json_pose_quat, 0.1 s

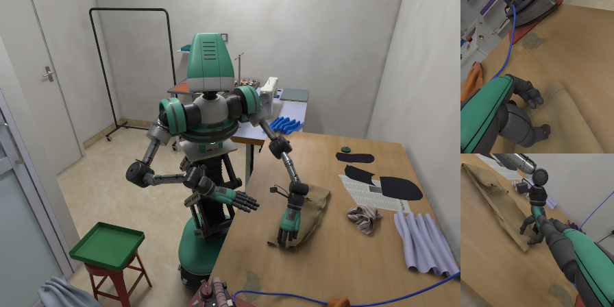R 516 -124 956, 11 19 -98, 49 84 22, 30, tips 56 104 74, 27 144 97, 4 154 102, -18 145 98, -40 123 85. L 632 60 819, 2 -2 -100, -62 78 -3, 35, tips 15 -22 125, 24 -71 125, 6 -72 125, -10 -40 66, -22 -39 60. Base. Camera 1289 -510 1731, -77 38 -51, 45 89 -1
{"right": {"position": [0.516, -0.124, 0.956], "rotation": [0.028, 0.258, 0.960, 0.106], "gripper": 0.030, "thumb": [0.056, 0.104, 0.074], "index": [0.027, 0.144, 0.097], "middle": [0.004, 0.154, 0.102], "ring": [-0.018, 0.145, 0.098], "little": [-0.040, 0.123, 0.085]}, "left": {"position": [0.632, 0.060, 0.819], "rotation": [0.004, -0.330, 0.944, -0.013], "gripper": 0.035, "thumb": [0.015, -0.022, 0.125], "index": [0.024, -0.071, 0.125], "middle": [0.006, -0.072, 0.125], "ring": [-0.010, -0.040, 0.066], "little": [-0.022, -0.039, 0.060]}, "base": [0.000, 0.000, 0.000]}

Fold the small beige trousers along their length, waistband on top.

{"right": {"position": [0.517, -0.124, 0.956], "gripper": 0.029}, "left": {"position": [0.633, 0.060, 0.816], "rotation": [0.003, -0.330, 0.944, -0.012], "gripper": 0.034, "thumb": [0.015, -0.023, 0.125], "index": [0.023, -0.072, 0.125], "middle": [0.007, -0.072, 0.126], "little": [-0.021, -0.039, 0.060]}}
